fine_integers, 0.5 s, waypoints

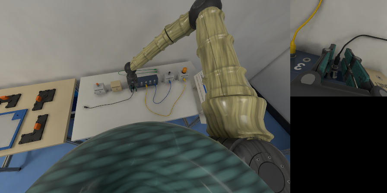R 694 -53 55, -1 0 -100, 3 100 0, 28. Base. Head -14 57. Camera 119 -17 799, 53 -13 -84, -24 -97 0
69416,-5320,5460,-396,-31336,-57,2751,0,0,0,-2398,9927

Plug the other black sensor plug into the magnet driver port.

68242,-1464,9324,1322,-32263,-977,2750,-4,1,-4,-2397,9925
